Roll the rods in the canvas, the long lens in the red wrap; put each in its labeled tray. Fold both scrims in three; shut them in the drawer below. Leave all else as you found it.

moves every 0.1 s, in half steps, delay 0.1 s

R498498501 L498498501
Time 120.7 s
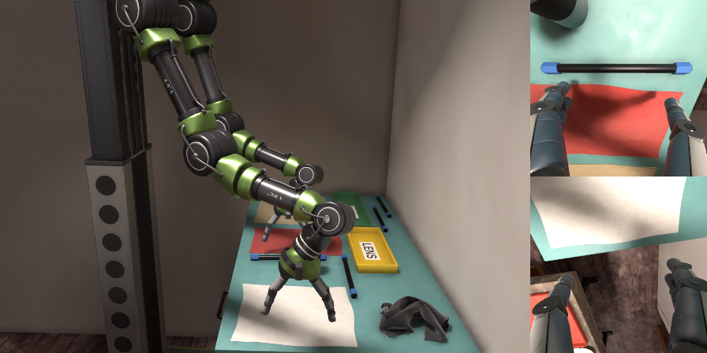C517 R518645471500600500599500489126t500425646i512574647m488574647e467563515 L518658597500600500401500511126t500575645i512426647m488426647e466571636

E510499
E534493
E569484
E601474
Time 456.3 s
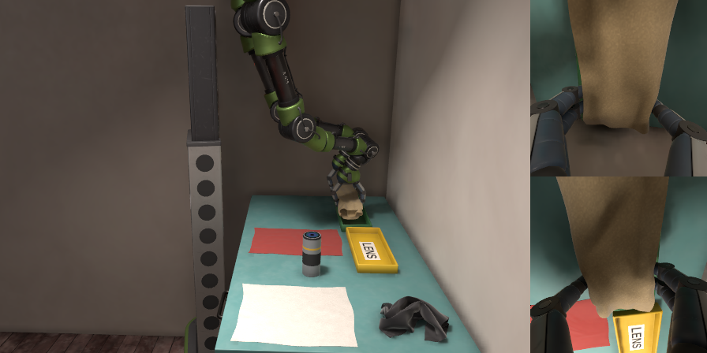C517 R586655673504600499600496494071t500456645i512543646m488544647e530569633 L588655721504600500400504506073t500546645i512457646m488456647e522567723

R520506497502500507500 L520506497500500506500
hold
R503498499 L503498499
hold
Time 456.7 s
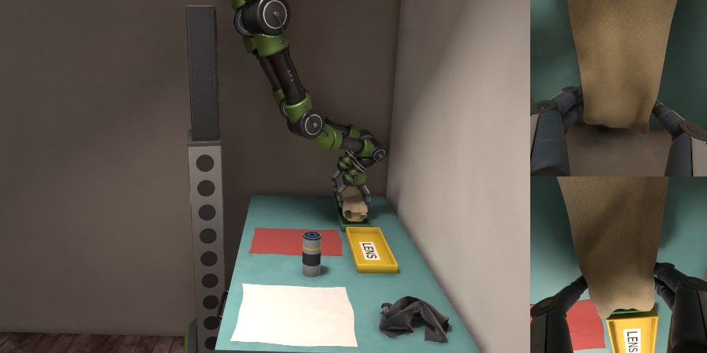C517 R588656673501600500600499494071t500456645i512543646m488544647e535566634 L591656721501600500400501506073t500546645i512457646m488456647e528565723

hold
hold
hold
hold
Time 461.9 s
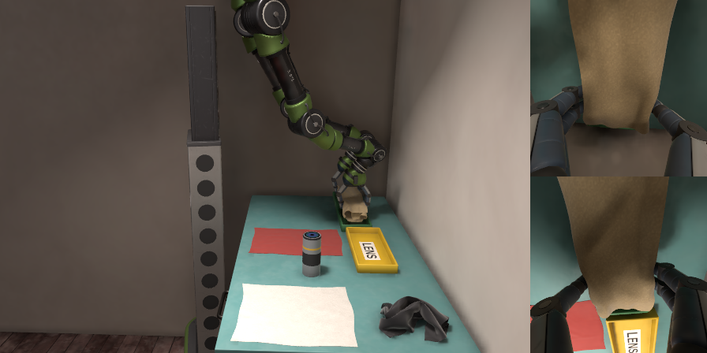C517 R589657673501600500600499494071t500456645i512542646m488544647e536566635 L591657721501600500400501506073t500546645i512457646m488456647e529564723

R499510504 L499510502
R499508504 L499510504502500501500
R499508504 L499508504m500511499
R501508504 L499508504
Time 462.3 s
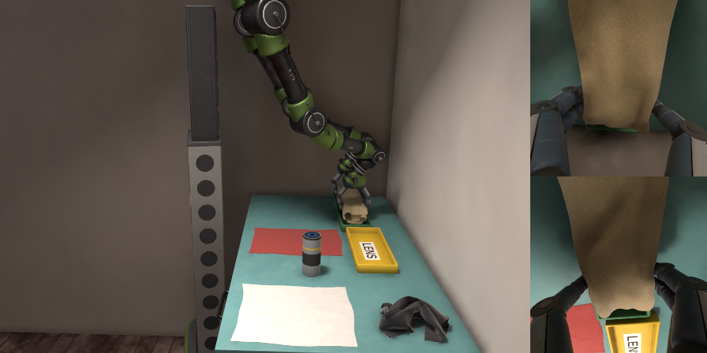C517 R589659674501600500600499494071t500456645i512543646m488544647e537565636 L591659722501600500400501506073t500546645i512457646m488456647e531563723

R499508504 L499508504500500500500
R498508506 L498508506
R498508506 L500508506
R500508506 L500508506
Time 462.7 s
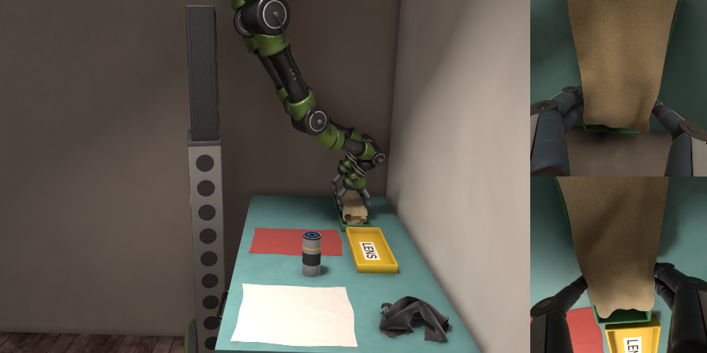C517 R589661675501600500600499494071t500456645i512543646m488544647e539564637 L591661722501600500400501506073t500546645i512457646m488456647e533562723

R500506506 L500506506
R499506504501500503500 L499504504
R499502504 L497502503
R497500501 L497500501
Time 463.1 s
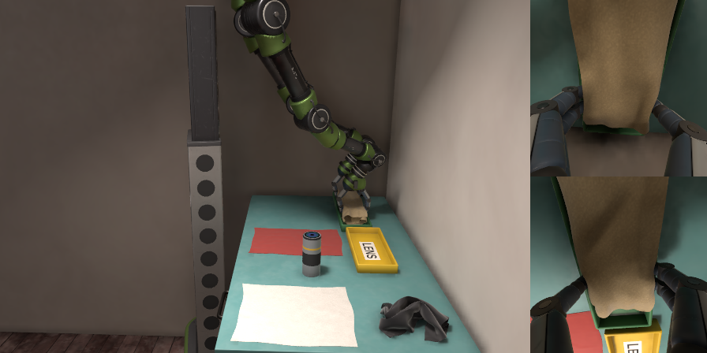C517 R589663676500600500600500494071t500456645i512543646m488544647e541562639 L592662723501600500400501506072t500546645i512457646m488456647e535561724

R498496499 L498496499
Rt500513499
L497498497
hold
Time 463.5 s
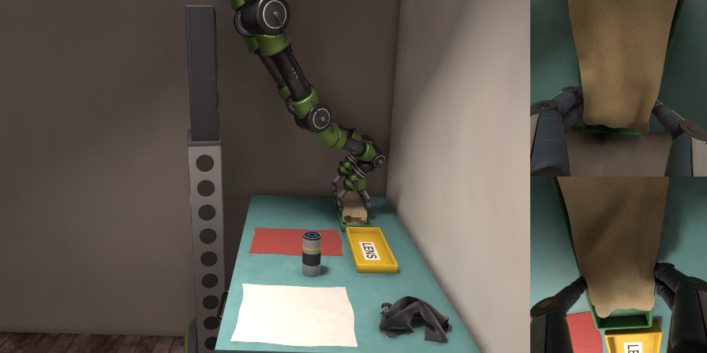C517 R589663676500600500600500494071t500456645i512542646m488544647e541562639 L592662723501600500400501506072t500546645i512457646m488456647e535561724

hold
hold
hold
L498498499
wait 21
Rt500510500i500493500m500491500 L496498499500500500500t500490500i500508500m500509500
Rt500501501i500502501m500500501 L496496499t500499501i500499501m500501500
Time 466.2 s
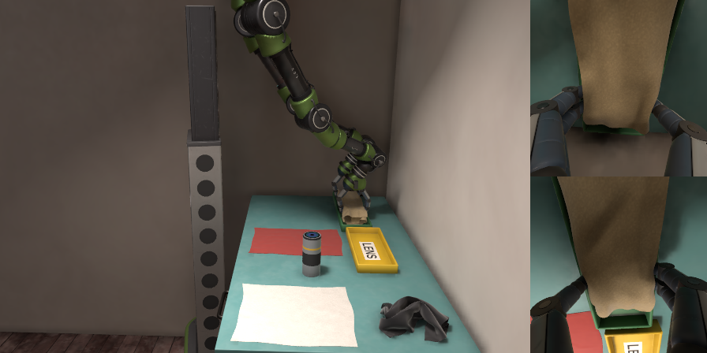C517 R589662676500600500600500494071t500456645i512542646m488544647e542562639 L592662723501600500400501506073t500546645i512457646m488456647e535561724

R496496501t500490500i500511500m500509500 Lt500509501i500490501m500491500
R496494501t500486500i500514500m500512500 L496496499t500512500i500487500m500488500
Rt500485499i500512499m500513499 L496496499t500511500m500488500
Rt500483499i500512500m500514499 Lm500494499
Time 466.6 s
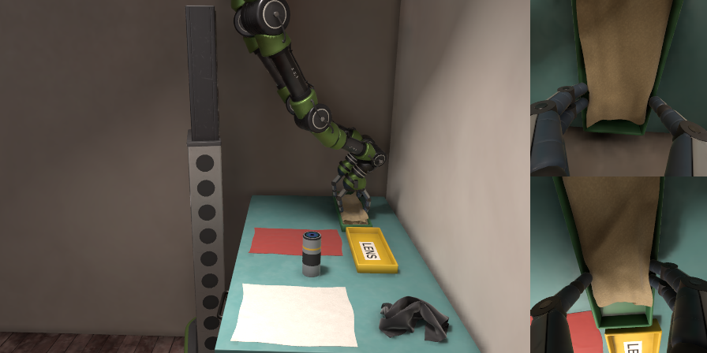C517 R589662676500600500600500494090t500446646i512553647m488553647e541563638 L591662723501600500400500506094t500556646i512446647m488445647e534561724

Rt500495499i500507499
Rt500501500i500505500m500507499
Ri500503499m500504499
hold
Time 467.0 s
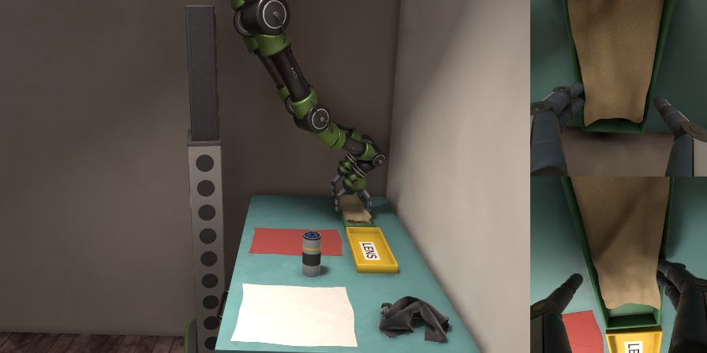C517 R589662676500600500600500494102t500441645i512559647m488561646e541563638 L591662723500600500400500506098t500558646i512444647m488443646e534561724

Rm500499500
Ri500499500m500496500
Ri500497500
hold
hold
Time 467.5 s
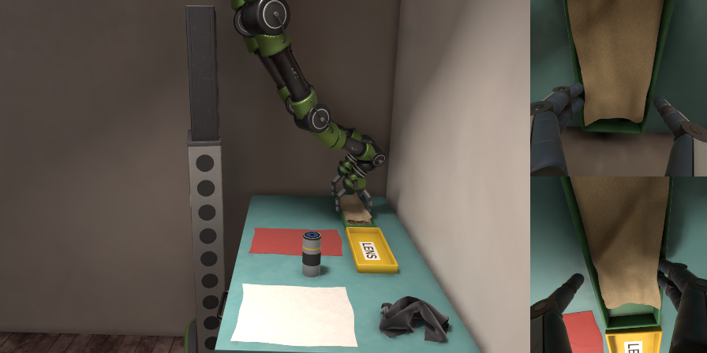C517 R589662676500600500600500494099t500442645i512558646m488558646e541563638 L591662723501600500400500506098t500558646i512444647m488443646e534561724

hold
Ri500499501m500499501
hold
hold
R497498497 L496496499
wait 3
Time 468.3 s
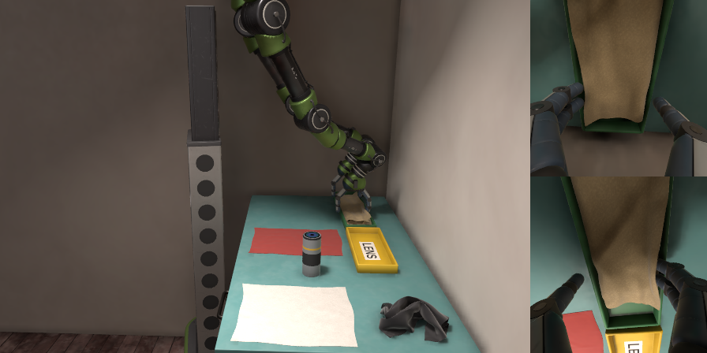C517 R589662676500600500600500494098t500442645i512557647m488557647e541563638 L591661723501600500400501506098t500558646i512444647m488443646e534561724

R498498499
hold
Rt500496500i500505500m500504500 Lt500504500i500495500m500496501
R500498500499500497500t500493500i500507500m500507500 L500498500t500507500i500492500m500493501
R501496498 L500496500m500494500
R505494498i500505499 L502494501
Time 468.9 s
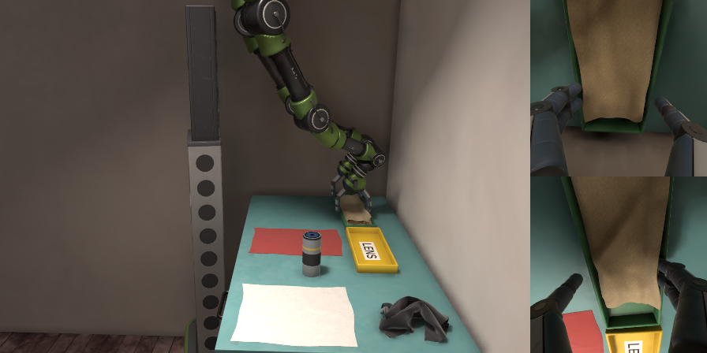C517 R589662676500600500600500494107t500437645i512561647m488562647e540563638 L591661723500600500400500506108t500563646i512438647m488438647e534561724

R507492498501500498500 L503490499499500497500i500499500
R507488498499500496500i500501500 L503488499
R505484498 L501486498499500496500
R501478496500500494500 L501480498499500496500
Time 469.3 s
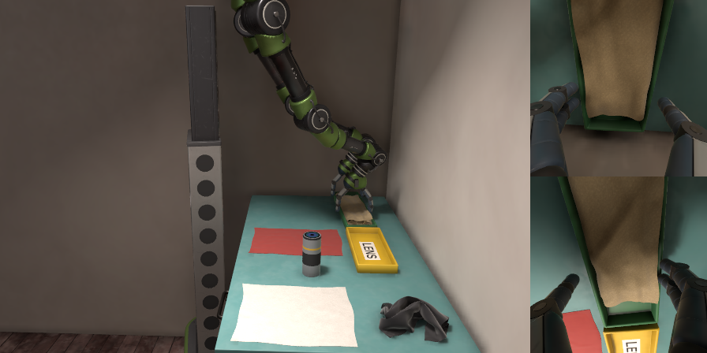C517 R590661676502600500600498494112t500435645i512564647m488564647e540563638 L592660723501600500400501506112t500565646i512436647m488436646e533562724

R499472497500500494500 L500476500500500494500
R497466497499500491500 L499472497500500494500
R495464496500500489500 L496470499501500492500
R493464491499500485500 L493466495499500485500
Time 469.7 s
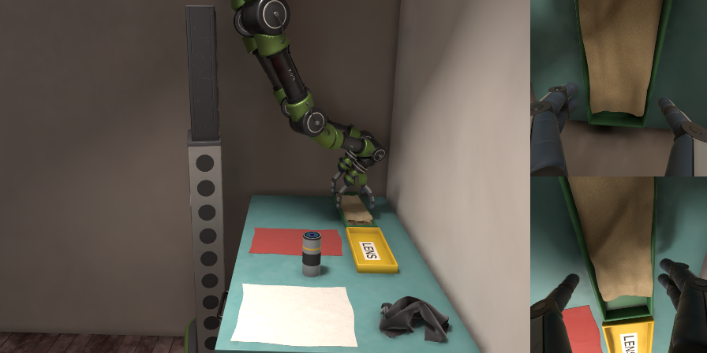C517 R591656675506600499600494494112t500435645i512564647m488564647e534567635 L592656723505600500400505506112t500565646i512436647m488436646e527565724

R484466486499500478500 L487466493499500478500
R473466480499500474500 L478466490499500474500
R461466473499500472500 L471466486499500472500
R451464466499500472500 L462464482497500471500
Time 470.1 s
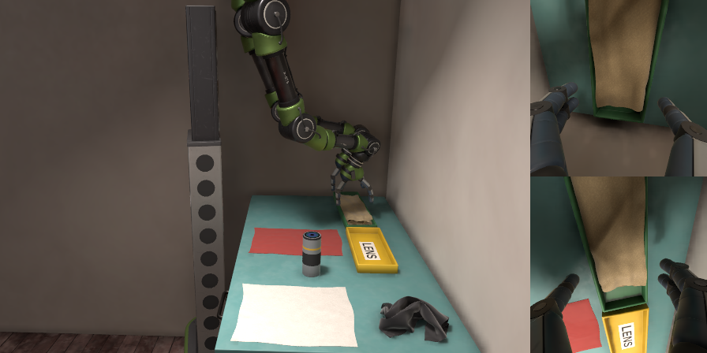C517 R588650673518598499598482494112t500435645i512564647m488564647e521572628 L591651722517599499402517506112t500565646i512436647m488436646e513571724

R446466462499500474500 L456464480499500472500
R451472464497500478500 L460468482498500476500
R463480472499502485500 L469476485500500483500
R478488484499500491500 L482486491
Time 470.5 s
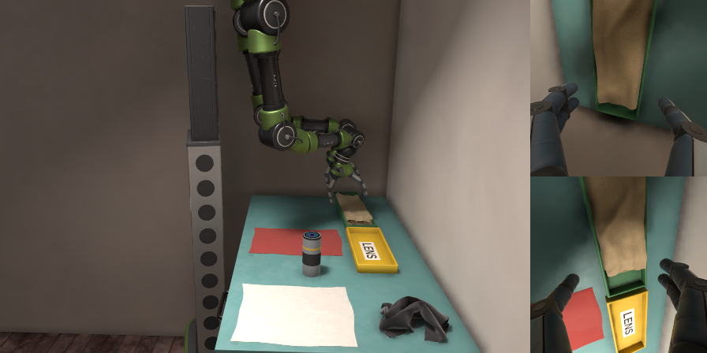C517 R580645667532595498595468494112t500435645i512564647m488564647e506575620 L584645719531595498405531506112t500565646i512436647m488436646e497574724

L493494495499500496500
L498498499
hold
hold
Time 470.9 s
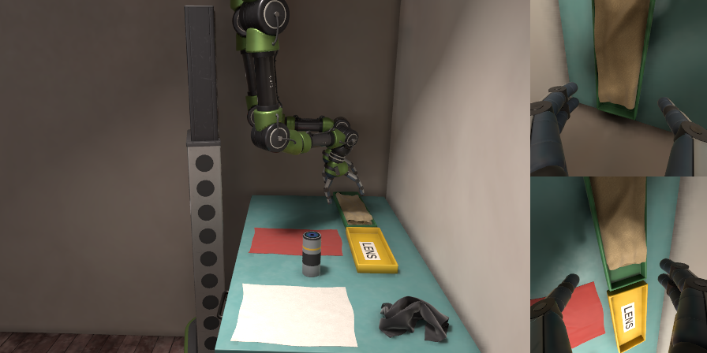C517 R579644666534594498594466495112t500435645i512564647m488564647e505575619 L583644718534594498406534506112t500565646i512436647m488436646e495574724

hold
B498497498
B493488491
B485475483
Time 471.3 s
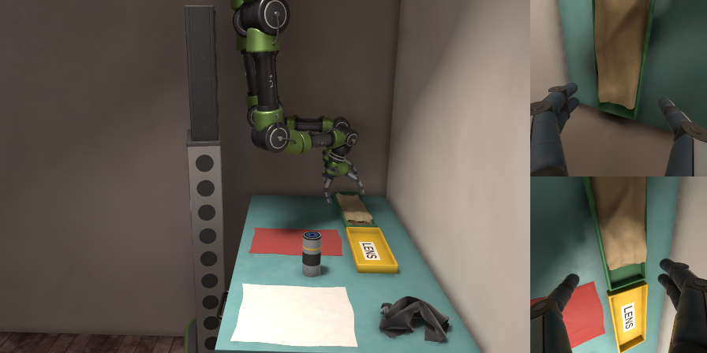C517 R578644665534594497594466494112t500435645i512564647m488564647e503575616 L583644717534594498406534506112t500565646i512436647m488436646e495575722

B478463474
B472455468
B469450464
B469449464
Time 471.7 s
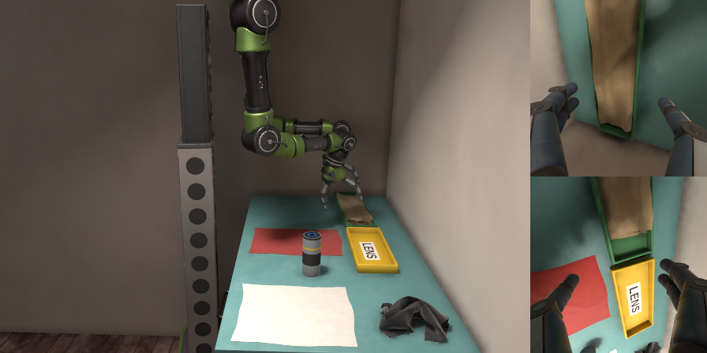C517 R570644639534594495593466487112t500435645i512564647m488564647e489575595 L579644691534594495407534513112t500565646i512436647m488436646e491575701

B471452466
B476460471
B482471479
B490483488
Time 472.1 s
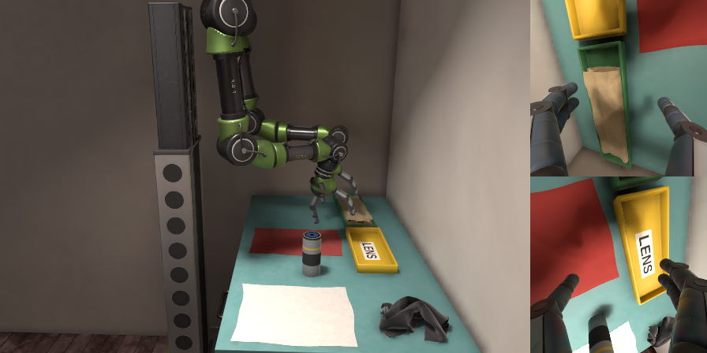C517 R557644609534594492591465478112t500435645i512564647m488564647e476575575 L571644660534594493409534522112t500565646i512436647m488436646e486574681

hold
hold
hold
hold
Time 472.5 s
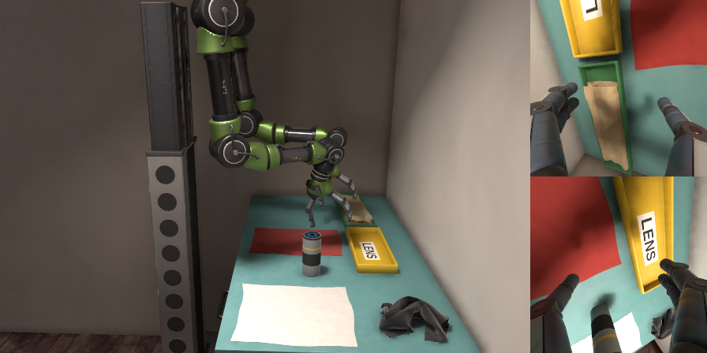C517 R556644606533594491591466477112t500435645i512564647m488564647e474575574 L570644657533594492409534523112t500565646i512436647m488436646e485574679

hold
hold
hold
hold
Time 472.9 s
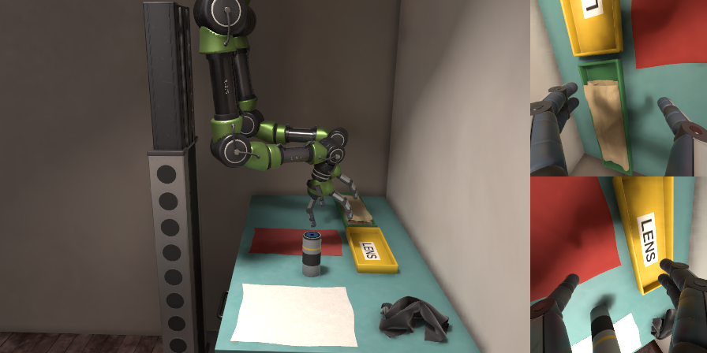C517 R556644606533594491591466477112t500435645i512564647m488564647e474575574 L570644656533594492409534523112t500565646i512436647m488436646e485575679

hold
hold
hold
hold
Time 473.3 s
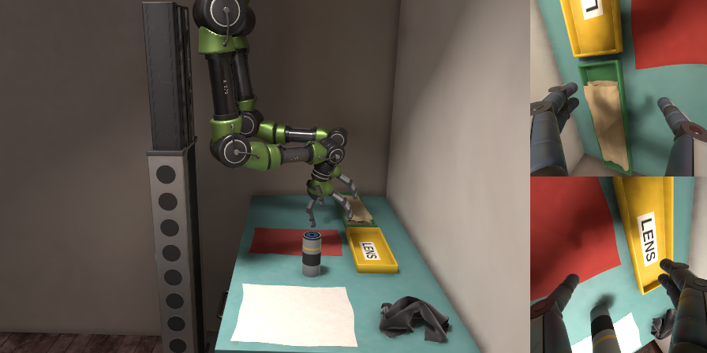C517 R556644606533594491591466477112t500435645i512564647m488564647e474575574 L570644657533594492409534523112t500565646i512436647m488436646e485574679

hold
E493500
E472500
E444500
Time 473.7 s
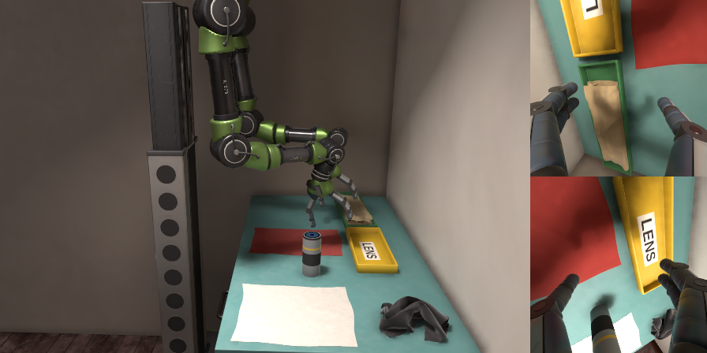C517 R556644606533594491591466477112t500435645i512564647m488564647e474575574 L570644657533594492409534523112t500565646i512436647m488436646e485575679

E425500
E427500
E451500
hold
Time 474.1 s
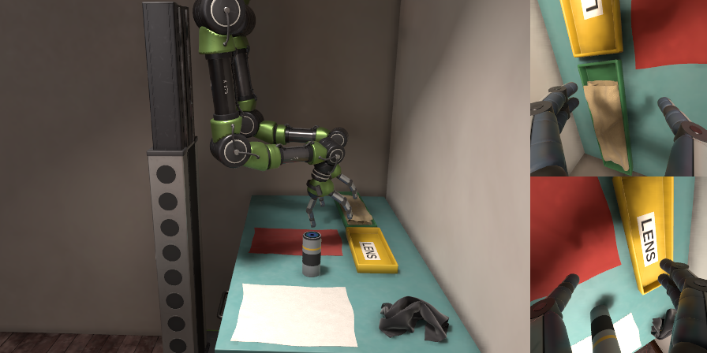C517 R556644606533594491591466477112t500435645i512564647m488564647e474575574 L570644657533594492409534523112t500565646i512436647m488436646e485575679

hold
hold
hold
hold
hold
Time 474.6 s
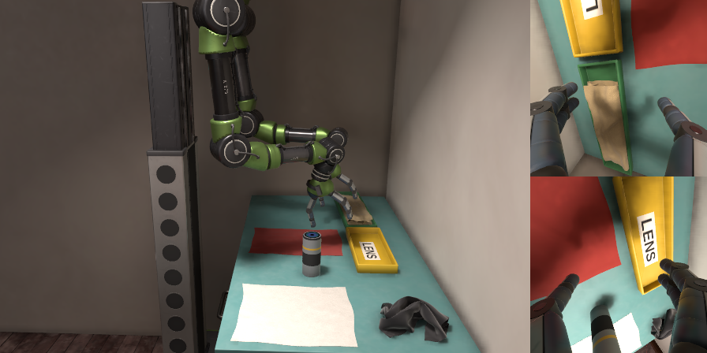C517 R556644606533594491591466477112t500435645i512564647m488564647e474575574 L570644657533594492409534523112t500565646i512436647m488436646e485575679

R486498501500498500500t500505500i500496500m500496500 L495496497494498501500t500496500i500505500m500505500
R471498500500496500500t500512500i500489500m500489500 L492494491489496504500
R447500499500490500500t500512500i500489500m500489500 L484492481479494506500t500496500m500505500
R425500495500486500500t500512500i500489500m500489500 L476490472469490510500t500496500i500505500m500505500
R411500492500484500500t500512500i500489500m500489500 L469490466464488511500t500496500
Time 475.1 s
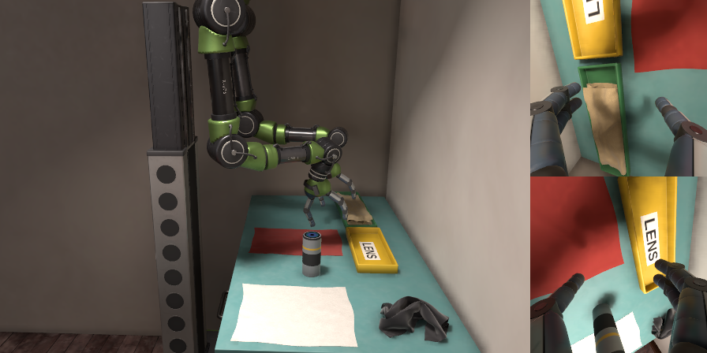C517 R551644606533594492592466480091t500446645i512554647m488554647e468575571 L569643655531594485408533518103t500561646i512441647m488441646e484575680

R408500488500484500500t500512500i500488500m500489500 L465490460462488512500t500499500i500501500
R409500486500484500500t500512500i500488500m500489500 L464492454462488512500t500490501i500507501m500508501
R411500483500484500500t500512500i500488500m500489500 L461496451460488512500t500498500i500502500m500503500
R412500481500486502500t500512500i500488500m500488500 L458498445460488512500t500492500i500507500m500506500
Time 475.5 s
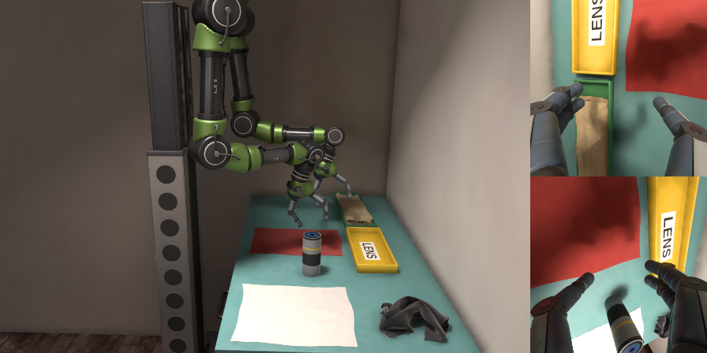C517 R536644604534594496593465489064t500460645i512541647m488541647e456574564 L563642647526591467405529505091t500554646i512446647m488447647e481575681

R412502479501490504500t500512500i500488500m500488500 L454500442459488510500t500503499i500498499m500496500
R411504475502494508500t500505500i500490500m500489500 L448502435459488508500m500496500
R411506471502496508500t500504500i500494500m500494500 L438506427458486506500i500496500
R411510465502498510500t500503499i500498499m500498499 L433506420458486506500
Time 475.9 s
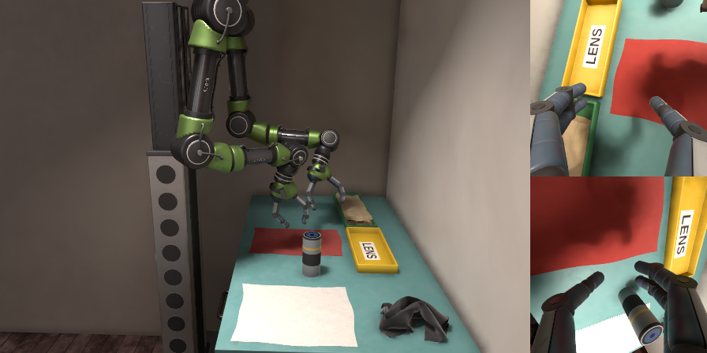C517 R521645601532595498595468494039t500472646i512528647m488528647e445571558 L556642637524582448403523491092t500555646i512446646m488446647e475575682

R414512458500500510500t500510497i500494498m500494498 L427508413458486506500
R423514454500500510500t500503499i500497499m500497499 L426510409458486504500
R431514451500500510500t500505499i500494499m500494499 L428512408458486504500
R444518444498500511500t500496502i500502501m500502501 L435514411458486504500
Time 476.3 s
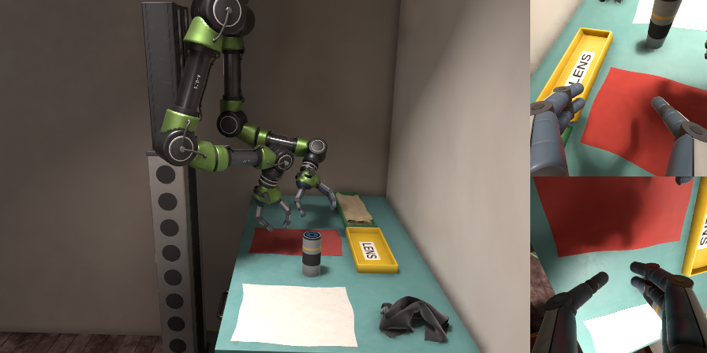C517 R507647594527596498596473494028t500478644i512523645m488523646e435567553 L544643621527569433404516478094t500556645i512444647m488445647e466575684

R453520438494502511500m500502501 L444514415460486504500
R461522428493502514500i500503501 L458514423466488503500
R466524421491502514500 L467514429474490501500
R469526418491500514500 L476512431480494500500
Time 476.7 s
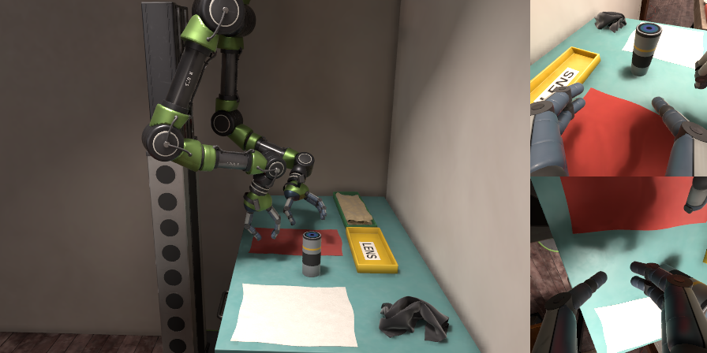C517 R499650583520598496598480494033t500475646i512525646m488524646e427564559 L535645607531554422406508468094t500556645i512444647m488445647e464574687

R471526418490500512500 L478512433482494500500
R476526419490500512500 L481512435484494499500
R478524423490502510500 L481514437485494499500
R483522428490502510500 L484514440485494499500
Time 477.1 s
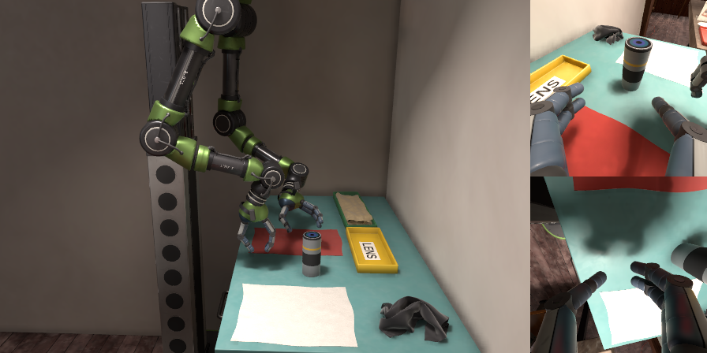C517 R494655569512599492599487495033t500474646i512525646m488524647e425564572 L532647596534546418407504463094t500556645i512444647m488445647e468575686

R484522432489500508500 L484514442485496499500
R488522433487500509500 L487516446485496499500
R489520437489500508500 L490514449485496499500
R492516449489502506500 L492512461487496498500
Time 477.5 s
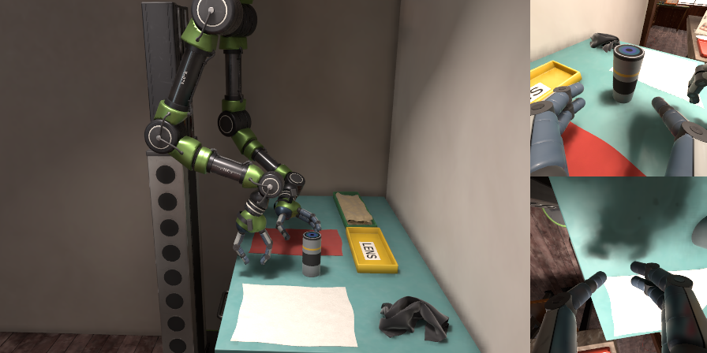C517 R492658557507599486600492495033t500474646i512525646m488524647e429566581 L529650586537539416408502460094t500556645i512444647m488445647e473575683

R494510462493500506500 L494508473492496500500
R496506480495500503500 L497504484
hold
hold
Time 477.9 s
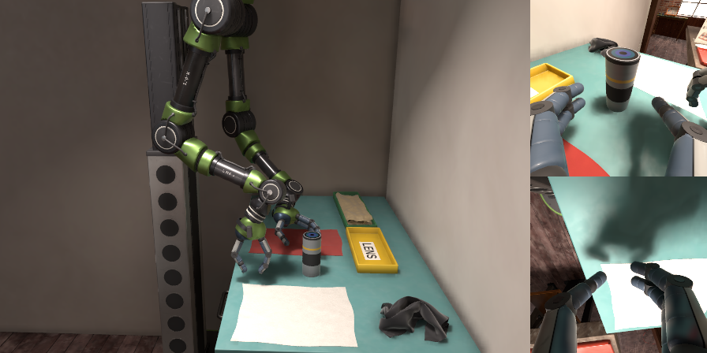C517 R491660551504598483600495495033t500474646i512525646m488524647e432567584 L529651581539535415409500458094t500556645i512444647m488445647e476575681

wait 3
R500500500 L500500500
R502500502
hold
L500500500498500500500
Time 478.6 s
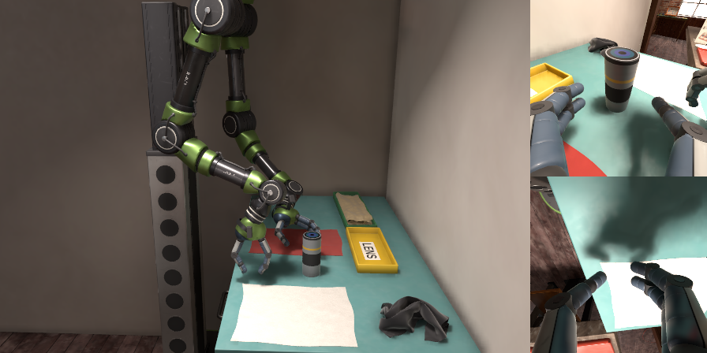C517 R491660551504598482600495495033t500474646i512525646m488524647e432567583 L529651581539535415409500458094t500556645i512444647m488445647e476575681

hold
hold
hold
L501500496t500496500i500504500m500504500
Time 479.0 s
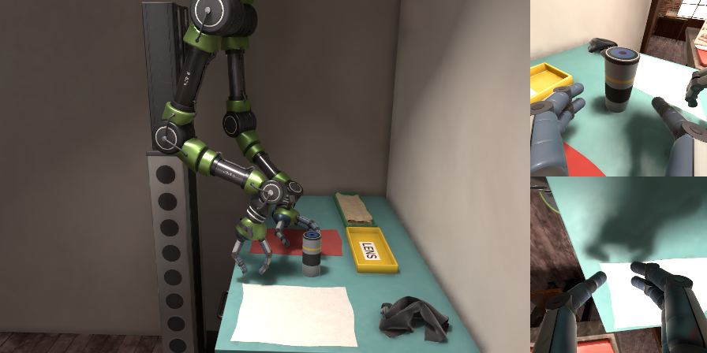C517 R491660551504598482600495495033t500474646i512525646m488524647e432567583 L529651581539534415409500458094t500556645i512444647m488445647e476575680

L504504489t500495500i500505500m500505500
L510508478t500495500
L514512469t500495500i500505500m500505500
L517514464t500499500i500501500m500501500
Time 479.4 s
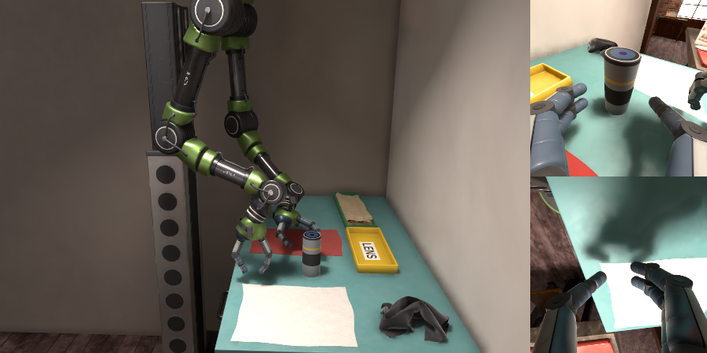C517 R491660551504598482600495495033t500474646i512525646m488524647e432567583 L530652578539534415409500458084t500551645i512449647m488450647e480575677

L519514462t500492500i500506500m500506500
L517516462t500498500i500503500m500502500
R498500500 L517514462t500493500i500505500m500505500
L514512469t500502500i500501500m500499500
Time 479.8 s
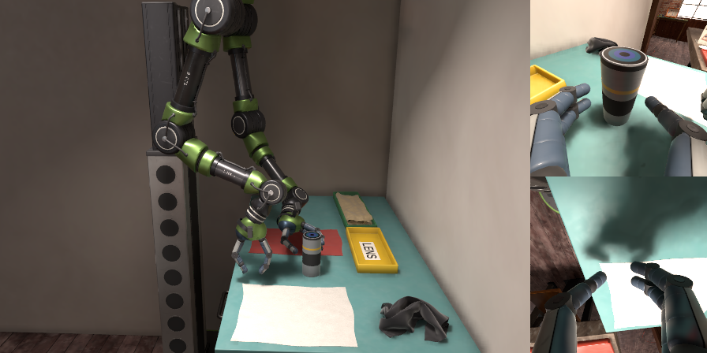C517 R491660551504598482600495495033t500474646i512525646m488524647e432567583 L533655571539534414409500458075t500546645i512454647m488454647e487573669

L510508478i500499500m500499500
L504506487
L501502496i500499500
hold
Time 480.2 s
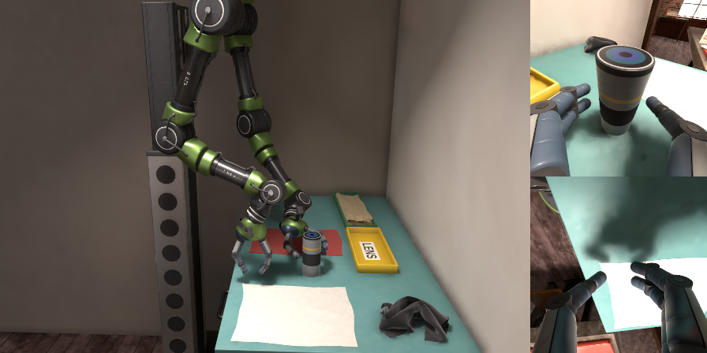C517 R491661551504598482600495495033t500474646i512525646m488524647e432567583 L535656568539534415409500458078t500548645i512453647m488453647e491572665

hold
Lt500496500i500504500m500504500
Lt500495500i500505500m500505500
Lt500495500i500505500m500505500
Lt500495500i500505500m500505500
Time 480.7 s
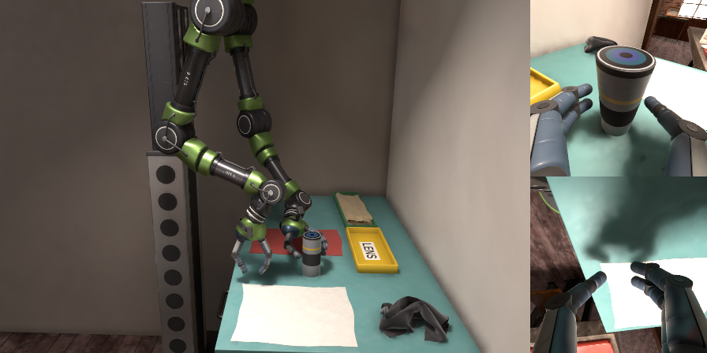C517 R491661551504598482600495495033t500474646i512525646m488524647e432567583 L535656568539534415409500458070t500544645i512457647m488457647e491572665

Lt500495500i500505500m500505500
Lt500495500i500505500m500505500
Lt500495500i500505500m500505500
Lt500495500i500505500m500505500
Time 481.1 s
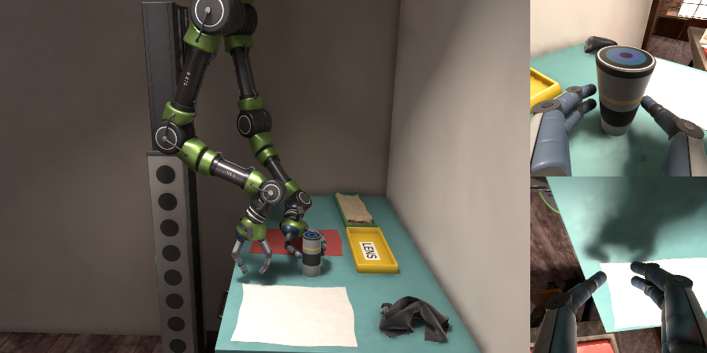C517 R491661551504598482600495495033t500474646i512525646m488524647e432567583 L535656568539534415409500458058t500538645i512463647m488463647e491572665

Lt500495500i500505500m500505500
Lt500500499i500505500m500505500
L498500500500500498500t500501500i500505500m500505500
Lt500495499i500503499m500503499
Lt500484497i500509498m500509498
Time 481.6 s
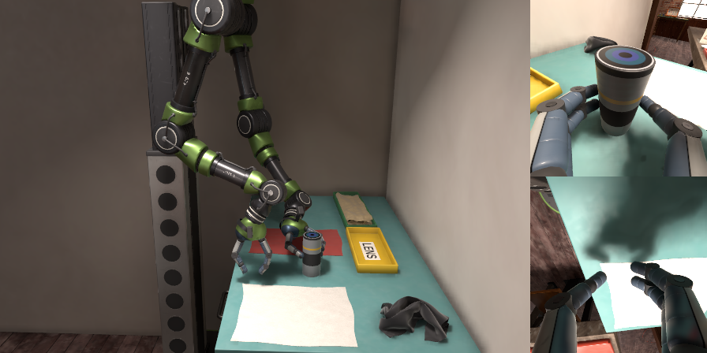C517 R491661551504598482600495495033t500474646i512525646m488524647e432567583 L535656568539534415409500458053t500537645i512467647m488467647e491572665

L498498500t500475493i500515496m500515496
Lt500474493i500518496m500517496
Li500519495m500519495
hold
hold
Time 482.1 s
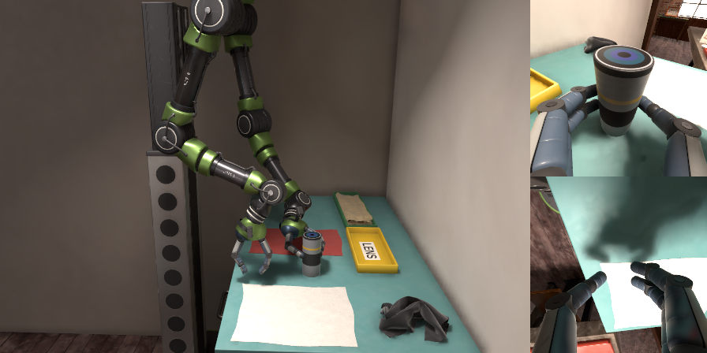C517 R491661551504598482600495495033t500474646i512525646m488524647e432567583 L535656568539534415409500458049t500534644i512467646m488468646e491572665

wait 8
L498492502
L498486502
L498474502
L497466505500502502500
L495464507502502502500
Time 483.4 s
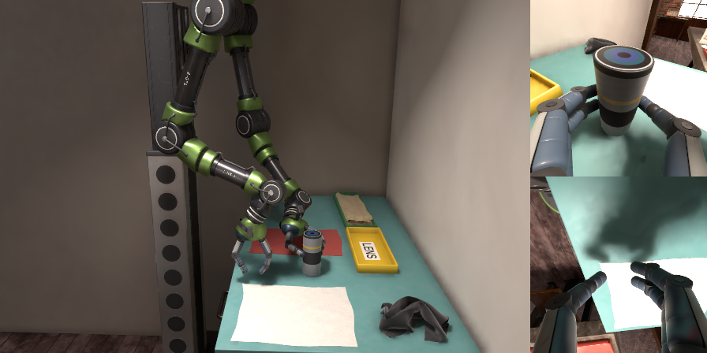C517 R491661551504598482600495495033t500474646i512525646m488524647e432567583 L535654568539534415409500458049t500533644i512467646m488468646e488573668

L496468509506502501500
L495476515516504501500
L494482522527506501500
L494484532535508501500
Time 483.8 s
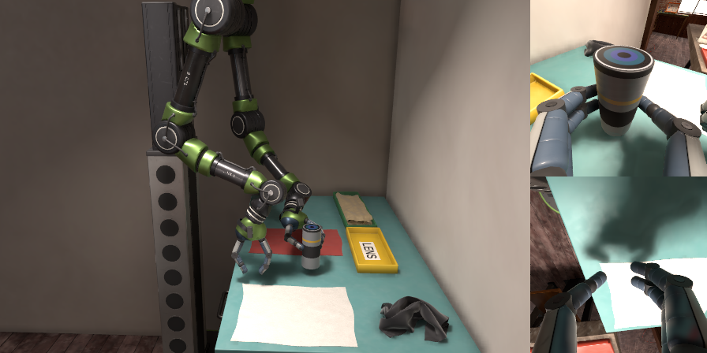C517 R491661551504598482600495495033t500474646i512525646m488524647e432567583 L534649569537540416408502460049t500533644i512467646m488468646e482574674

L494484542539508500500
L494486552539506500500
L493486558539506500500
L492488563539508500500
